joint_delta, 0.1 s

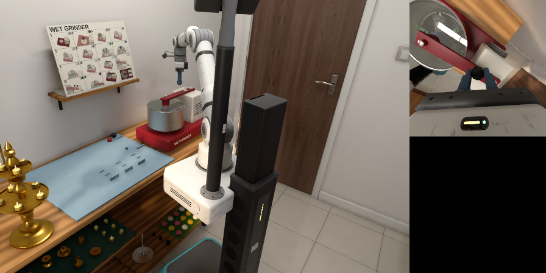R joints 26 37 70 0 74 -75, 630 -275 1097, -1 0 -100, 76 -65 0, 28. Torso joints 522. Base. Camera -656 809 1611, 62 -64 -46, -69 -72 6

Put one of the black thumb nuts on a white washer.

R542527451497518415473 B500500500
